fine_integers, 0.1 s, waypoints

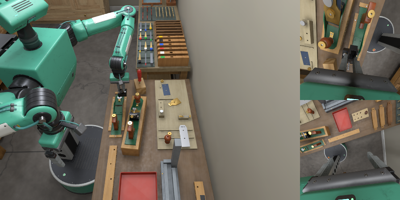R 376 -439 523, 0 0 -100, 0 -100 0, 110. L 393 129 207, 0 0 -100, -99 -16 0, 17. Base. Camera 687 -718 1116, -9 65 -76, 99 12 -1
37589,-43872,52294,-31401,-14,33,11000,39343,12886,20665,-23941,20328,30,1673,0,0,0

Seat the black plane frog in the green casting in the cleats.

37640,-43862,52269,-31407,-12,13,11000,35185,9850,12665,-23782,20609,-34,0,10,-13,0
